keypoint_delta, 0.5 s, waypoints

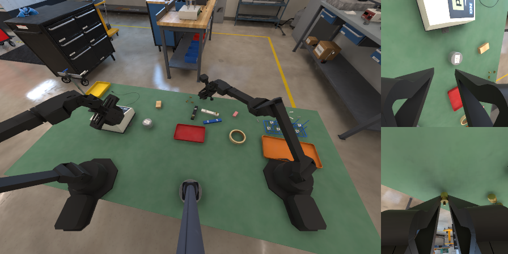R 96 634 707, -27 87 41, -83 0 -56, 11. L -334 474 379, 18 93 32, 43 -36 83, 33. Head 0 55. Camera 1508, 0 82 57, 100 0 0

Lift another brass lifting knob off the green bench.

R497450464460508449475497466 L554467518489483529544486530
